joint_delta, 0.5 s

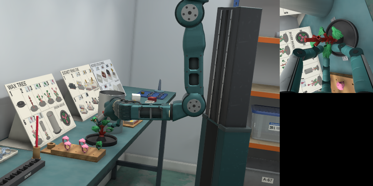R joints 18 -15 100 -90 -64 -74, 325 -277 114, 23 -72 -66, 5 69 -73, 27, tips 0 -17 152, 20 12 152, -22 13 153. Torso joints 826. Base. Camera 567 1388 570, -22 -96 -19, -97 21 8

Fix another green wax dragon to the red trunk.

R504502483484503522485t500501500i499500499m501500500 B500500500
